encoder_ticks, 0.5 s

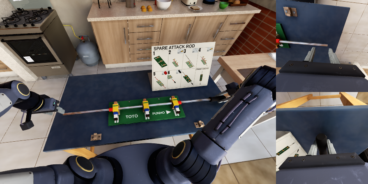R joints 43 40 -27 64 30 80 -164, 377 -584 27, 19 42 -89, -98 0 -21, 30. L joints 43 -7 22 119 -14 50 -17, 345 354 140, 21 0 -98, 1 100 0, 46. Torso joints 464. Base. Camera 45 -11 637, 59 -8 -80, -13 -99 0
2539,2499,1741,2780,2384,2963,179,30,2542,1969,2295,3398,1885,2614,1859,46,464,0,0,2048

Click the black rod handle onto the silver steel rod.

2519,2477,1742,2829,2377,2935,181,0,2543,1969,2292,3397,1888,2613,1853,46,463,0,0,2047
